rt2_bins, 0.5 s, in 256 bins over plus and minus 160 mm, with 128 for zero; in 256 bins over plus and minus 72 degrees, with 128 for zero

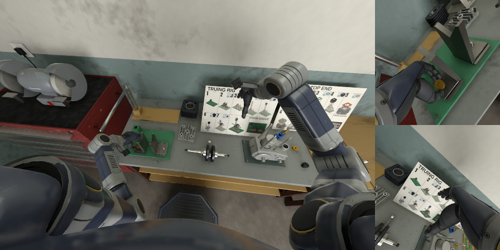R 509 -187 329, 0 0 -100, 100 0 0, 96, tips 15 -12 123, 21 106 124, 4 106 125, -13 107 122, -28 104 102. L 397 344 41, 0 0 -100, -93 38 0, 28, tips 13 -26 124, 24 -69 125, 6 -69 125, -10 -43 56, -22 -42 51. Base. Camera 104 8 729, 56 6 -82, 11 -99 0

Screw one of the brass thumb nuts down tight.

0 128 128 128 128 128 128 0 128 128 128 128 128 128 128 128 128 128 128 128 128 128 128 128 127 128 128 128 194 175 130 128 128 127 128 128 128 128 128 128 130 136 128 129 134 128 128 128
